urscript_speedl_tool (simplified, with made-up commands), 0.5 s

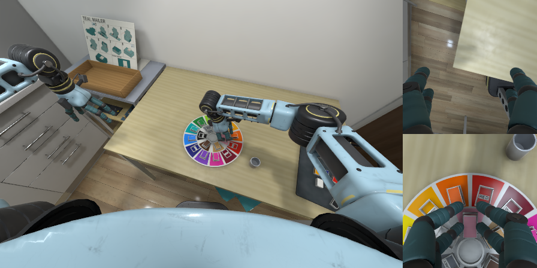R 126 555 334, 42 91 -8, -19 0 -98, 17, tips 19 -17 131, 19 17 131, -19 17 131, -19 -17 131. L -422 415 339, 0 100 0, 100 0 -5, 112, tips 19 66 131, 19 -66 131, -19 -66 131, -19 66 131. Base. Camera 610, 0 85 52, 100 0 0

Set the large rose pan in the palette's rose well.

right: speedl(in_tool([-0.010, 0.000, 0.023, -0.02, 0.01, -0.01]), a=5)
right: rq_move(214)
right: set_thumb([0.000, 0.000, 0.000])
right: set_index([0.000, 0.000, 0.000])
right: set_middle([0.000, 0.000, 0.000])
right: set_ring([0.000, 0.002, -0.001])
left: speedl(in_tool([0.000, 0.000, 0.000, 0.00, 0.00, 0.00]), a=5)
left: rq_move(0)
left: set_thumb([0.000, 0.000, 0.000])
left: set_index([0.000, 0.000, 0.000])
left: set_middle([0.000, 0.000, 0.000])
left: set_ring([0.000, 0.000, 0.000])
set_base([0.000, 0.000, 0.000])
